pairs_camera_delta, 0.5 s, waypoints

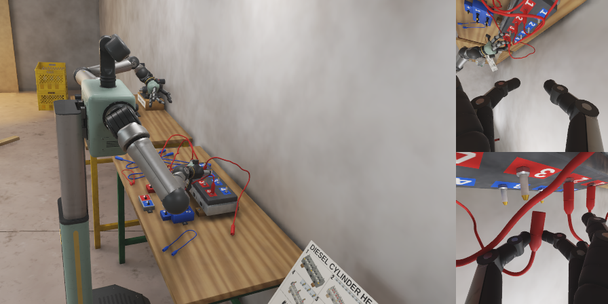R -117 89 1942, 42 -4 91, -88 -26 39, 12, tips 0 -10 143, 23 76 145, 0 20 146, -23 76 145. L -350 -287 2175, 64 74 -22, 58 -26 77, 34, tips 0 27 145, 23 -103 129, 0 -25 147, -23 -103 129. Base. Camera 1026, 9 -92 -38

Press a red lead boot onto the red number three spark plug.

R: position x=+5 y=+13 z=-2 rotation rx=-3.6 ry=+3.6 rz=-10.1 grip=-12 thumb thumb_x=+0 thumb_y=+22 thumb_z=-12 index index_x=+0 index_y=+1 index_z=+0 middle middle_x=+0 middle_y=-35 middle_z=-19 ring ring_x=+0 ring_y=+1 ring_z=+0 | L: position x=+0 y=+0 z=+0 grip=-1 thumb thumb_x=+0 thumb_y=+0 thumb_z=+0 index index_x=+0 index_y=+0 index_z=+0 middle middle_x=+0 middle_y=+0 middle_z=+0 ring ring_x=+0 ring_y=+0 ring_z=+0 | base forward=+0 left=+0 turn_left=+0.0
